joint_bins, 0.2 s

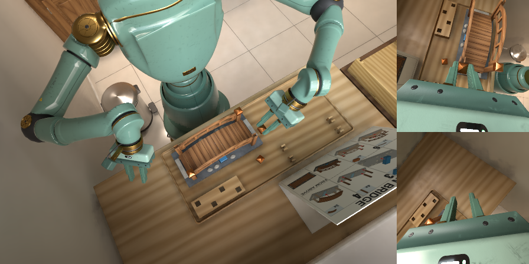R joints 84 59 -66 126 106 -136 -36, 498 -320 206, 45 -33 -83, -60 -80 -1, 30. L joints 82 44 -73 96 -99 77 -62, 528 104 154, 4 -63 -77, -100 -6 0, 22. Torso joints 292. Base. Camera 715 -136 923, -34 6 -94, 45 89 -11

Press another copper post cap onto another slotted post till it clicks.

128 128 128 128 128 128 128 69 128 128 128 128 128 128 128 0 128 128 128 128
